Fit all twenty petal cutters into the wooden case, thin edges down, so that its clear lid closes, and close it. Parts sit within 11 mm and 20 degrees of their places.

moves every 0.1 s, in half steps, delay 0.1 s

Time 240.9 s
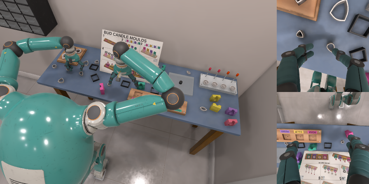C557 R487681383500600500402500520126t500425646i512574647m488574647e540640334 L399721443494600501600506496049t500534645i512467646m488467646e329665430

L500500500499500494500
L500500500500500496500
hold
L500500500500500498500
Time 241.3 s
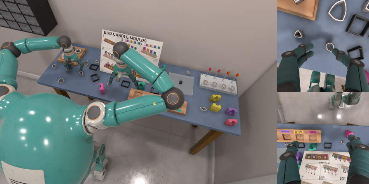C557 R487681383500600500402500520126t500425646i512574647m488574647e540640334 L399720443499600500600501495049t500534645i512467646m488467646e327666429

hold
hold
L500492500t500499500i500501500m500501500
L504484500500498500500t500495500i500504500m500503500
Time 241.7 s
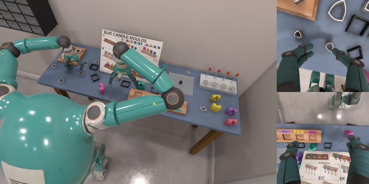C557 R487681383500600500402500520126t500425646i512574647m488574647e540640334 L399720443500600500600500495049t500534645i512467646m488467646e326666429

L516486498500492500500t500499500i500501500m500501500
L526498495500484500500t500496500i500504500m500503500
L528512495500476500500t500501500i500501500m500501500
L526520495500474500500t500500501
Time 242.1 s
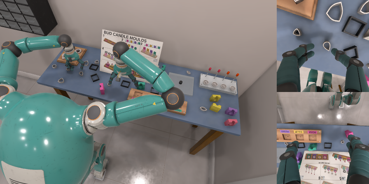C557 R487681383500600500402500520126t500425646i512574647m488574647e540640334 L402718443500600500600500501045t500531645i512469647m488469646e329665430

L516522498500482500500t500501500i500499500
L506520499500490500500
L502514500
hold
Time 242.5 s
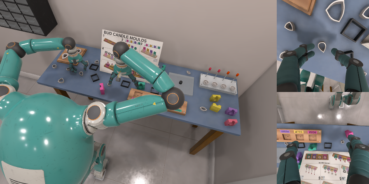C557 R487681383500600500402500520126t500425646i512574647m488574647e540640334 L406723442500600500599500515044t500531646i512470647m488470646e332667430

L500502500
hold
hold
hold
L500512500t500495500i500505500m500504500
